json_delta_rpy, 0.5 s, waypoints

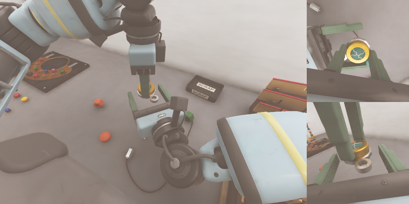R 458 180 904, 65 76 0, 76 -65 1, 80. L 455 179 933, 1 0 -100, 88 48 0, 44. Base. Head 28 47. Camera 230 37 1152, 60 32 -73, 47 -88 0

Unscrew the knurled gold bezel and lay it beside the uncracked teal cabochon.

{"right": {"position": {"x": 0.2, "y": -0.2, "z": 0.1}, "grip": 0.31}, "left": {"position": {"x": -0.1, "y": 0.1, "z": 0.5}, "grip": 0.25}, "base": {"forward": -0.3, "left": 0.0, "turn_left": 0.0}}
